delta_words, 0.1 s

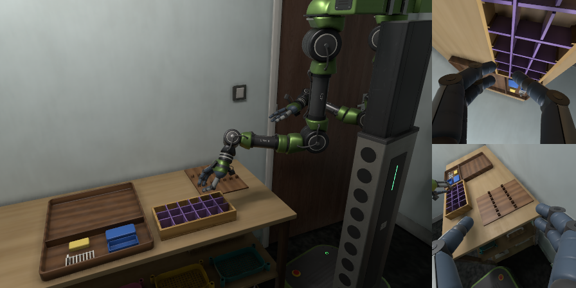R 304 511 1547, -87 48 -13, -4 19 98, 90, tips 0 -54 145, 12 53 147, -12 53 147. L -67 668 1131, -64 77 2, 27 26 -93, 23, tips 0 21 145, 12 -20 147, -12 -20 147. Base. Camera 1592, -1 39 92, 100 2 0

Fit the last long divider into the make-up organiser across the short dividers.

R right 0 open 1t500500500i500500500m500500500 L right 22 up 18 away 3 tipnear 1 tipleft 15 open 1t500500500i500500500m500500500 B500500500
